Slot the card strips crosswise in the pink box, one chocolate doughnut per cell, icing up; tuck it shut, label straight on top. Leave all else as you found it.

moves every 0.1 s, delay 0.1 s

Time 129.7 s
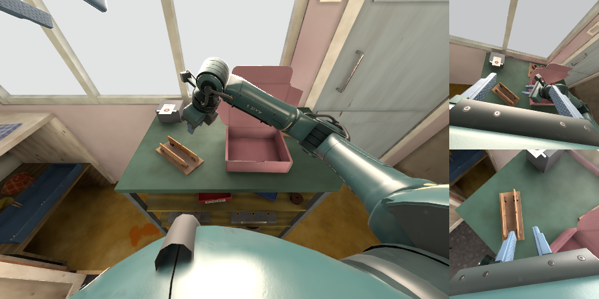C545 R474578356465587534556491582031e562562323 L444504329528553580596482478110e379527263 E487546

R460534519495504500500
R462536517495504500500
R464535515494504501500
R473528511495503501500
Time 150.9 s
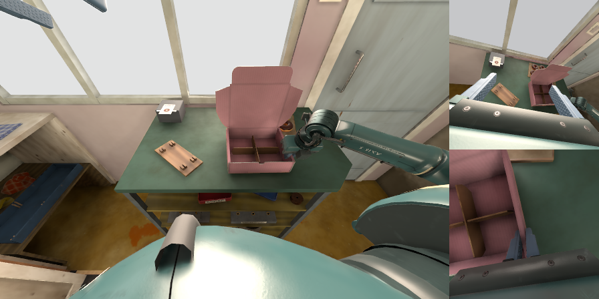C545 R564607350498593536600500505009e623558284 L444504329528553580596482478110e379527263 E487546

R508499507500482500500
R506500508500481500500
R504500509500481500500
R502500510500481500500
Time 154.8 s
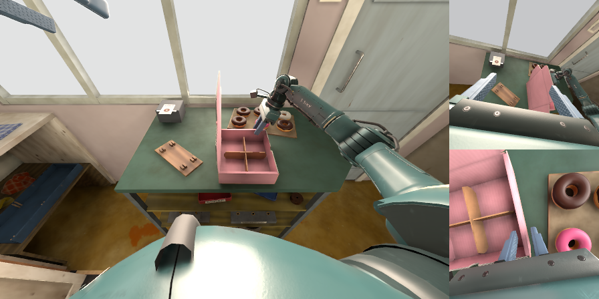C545 R536599384464593501504500600028e588562317 L445506328529554579596484477110e379528262 E487546

R513484497498510501500
R517490496497514500500
R521492495497516500500
R522492494497517500500
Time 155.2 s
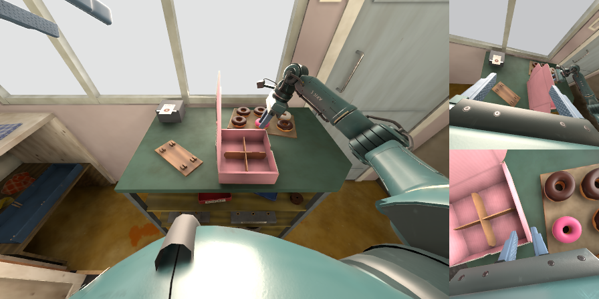C545 R541593383464593504517503599028e592561315 L445507328529554579596484476110e378528262 E487546

R522492494496518501500
R521493495496518501500 L500500500500500501500
R522493495497517500500
R521492495497516500500
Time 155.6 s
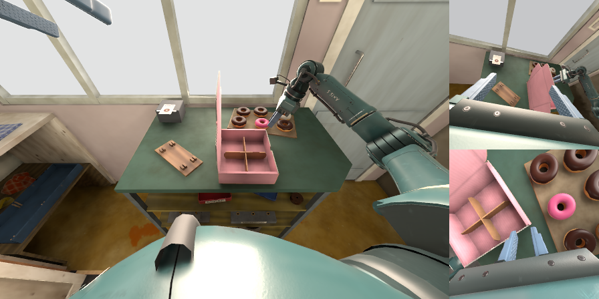C545 R550590380465593508541508591028e599560311 L445507328528554579596484476110e378528262 E487546

R520492495497515500500
R515495496497512500500
R510497497498508500500
R504498499
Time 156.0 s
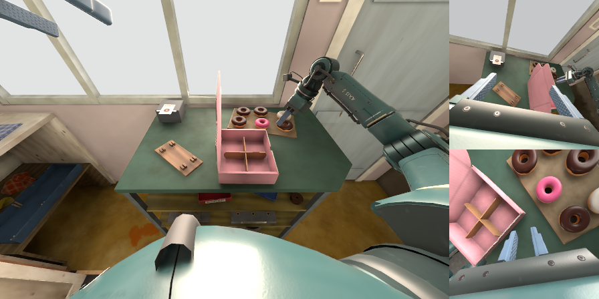C545 R558587379467594512559511580028e605558307 L445507328528554579596484476110e379528262 E487546

hold
hold
hold
B500498504
B502493514
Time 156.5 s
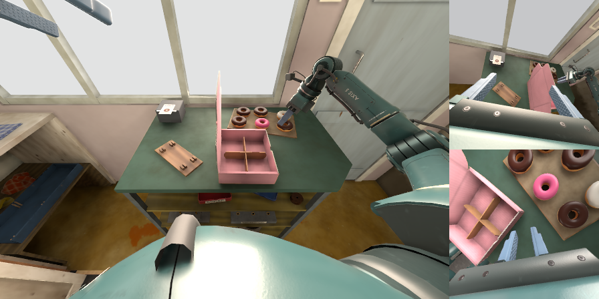C545 R559587378467594512562512578028e606558307 L445507328528554579596484476110e379528262 E487546

B504485530
B507477546
B509471557
B510468564
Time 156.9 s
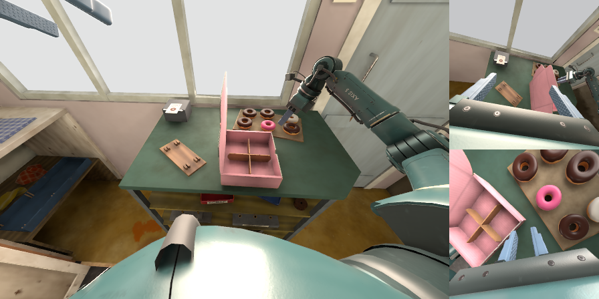C545 R559586378467594512562512578028e606558306 L445507328528554579596484476110e379528262 E487546

B511468565
B510469563
B509473555
B506479543
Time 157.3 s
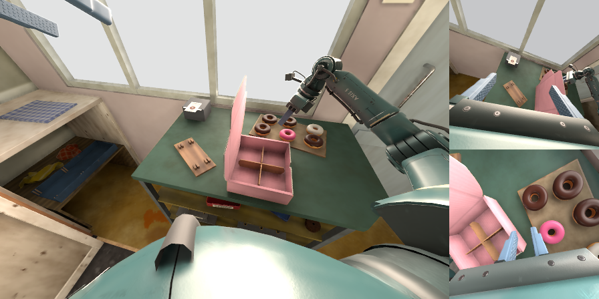C545 R559587378467594512561512578028e605558309 L445507328528554579596484476110e379528260 E487546

B504486528
B502494513
hold
hold
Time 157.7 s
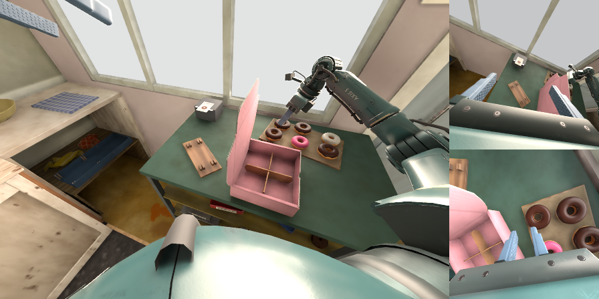C545 R559587378467594512561512578028e605558306 L445507328528554579596485476110e378528262 E487546

hold
hold
hold
hold
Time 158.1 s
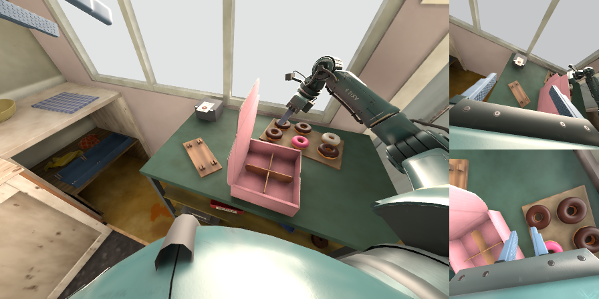C545 R559587378467594512561512578028e606558306 L445507328528554579596484476110e379528262 E487546

E497501
E481499
E451497
E419495
E399494
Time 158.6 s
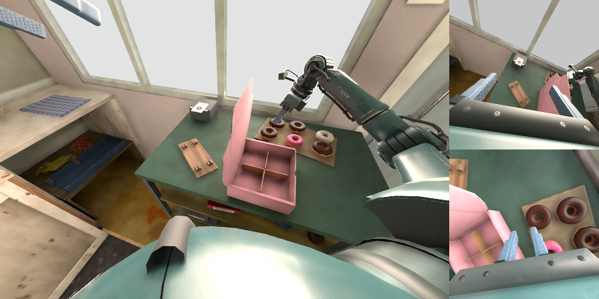C545 R550587382466594510556512582028e601558313 L438507324523554581597484483110e377528254 E483546

E401494
E424495
hold
hold
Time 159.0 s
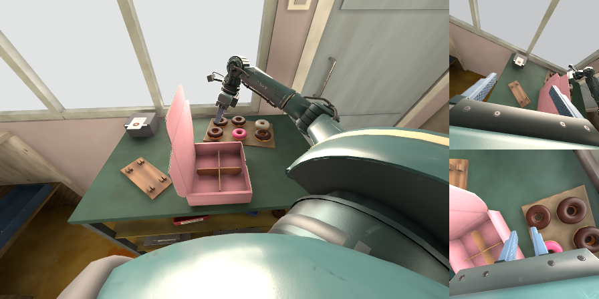C544 R488587388465594496520512597028e562559344 L408507292490554583596484522110e378529204 E460544

hold
hold
hold
hold
hold
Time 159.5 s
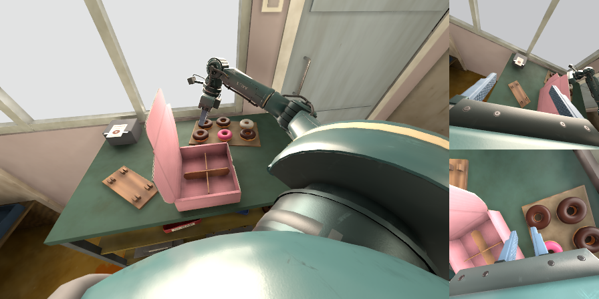C543 R477587387465594493514512598028e554559348 L404507286484554582595484528110e380529195 E456544

R500500500500503499540
R500500500499506499540
R500499500498511498540
R500500501498515496540
R500501502498517495540
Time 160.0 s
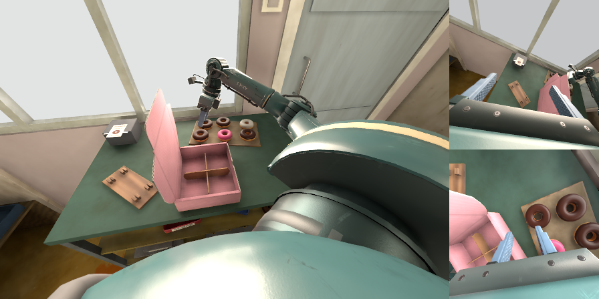C543 R477587387467594495525514596055e553559348 L404507286484554582595484528110e380529195 E456544

R499502502498518495532
R498504503497519495500
R497506504497518494500
R497507505497518494500
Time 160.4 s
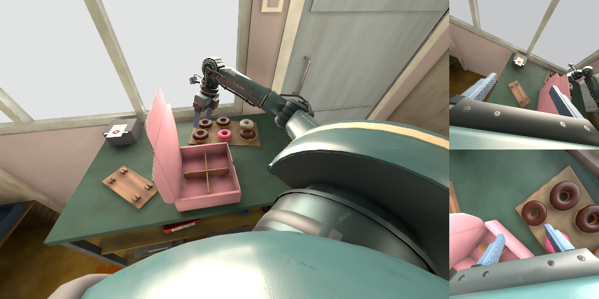C543 R477588388472596499547514587087e551558349 L404507286484554582595484528110e380529195 E456544

R496508505498518494500
R496510505498518493500
R496511506498518493500
R496511506498518493500
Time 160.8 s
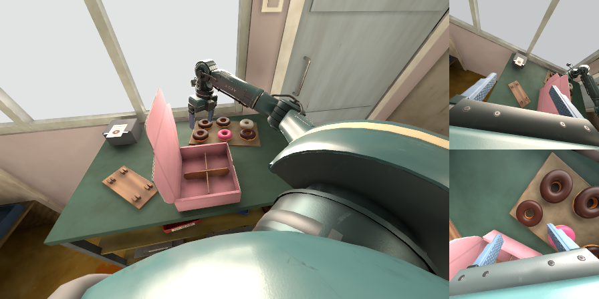C543 R475591390481598501569513571092e545559349 L404507286484554582595485528110e380529195 E456544

R496511506498518493500
R495511505498518493500
R495510506498518494500
R496509505499517494500
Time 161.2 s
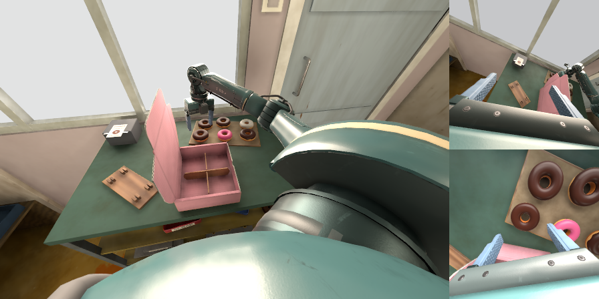C543 R473597392492600501588506547092e536559349 L404507286484554582595484528110e380529195 E456544

R497509504499516494500
R497506503500513496500
R498504503500509497500
hold
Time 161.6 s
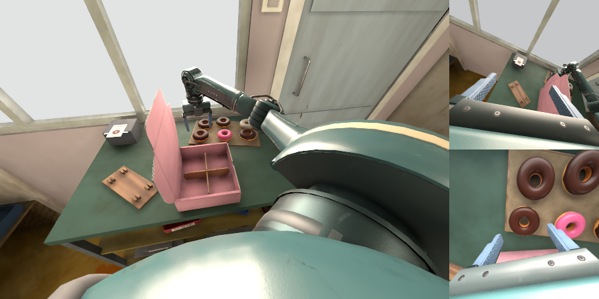C543 R472600394499600500596501528092e530558349 L404508286484554582595484528110e380529195 E456544

R500501500
hold
hold
R500506501
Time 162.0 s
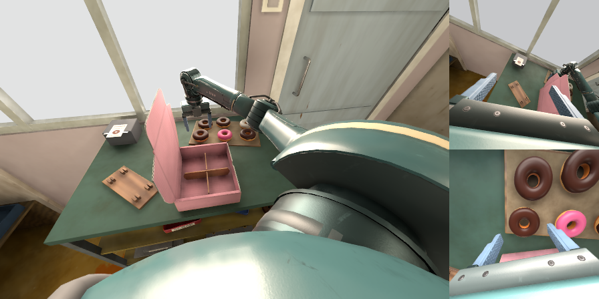C543 R472600394500600500597500526092e530559349 L404507286484554582595484528110e380529195 E456544

R501514502500500501500
R501523502
R501528502
R499525501
